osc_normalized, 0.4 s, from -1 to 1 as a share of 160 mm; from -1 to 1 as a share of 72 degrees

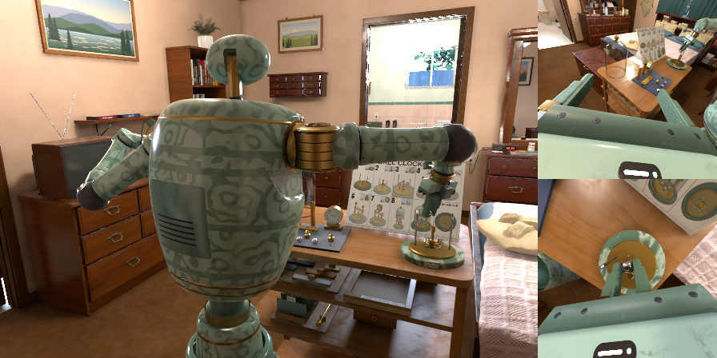R 572 -388 146, 15 23 -96, 84 -55 0, 21. L 277 454 331, 77 -59 -26, -63 -77 -11, 110. Base. Camera -656 -623 537, 79 57 -23, 58 -82 -2

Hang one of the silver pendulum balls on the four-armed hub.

[0.002, -0.001, -0.348, 0.000, 0.000, 0.000, 1.00, 0.000, 0.000, 0.000, 0.000, 0.000, 0.000, -1.00, 0.000, 0.000, 0.000]
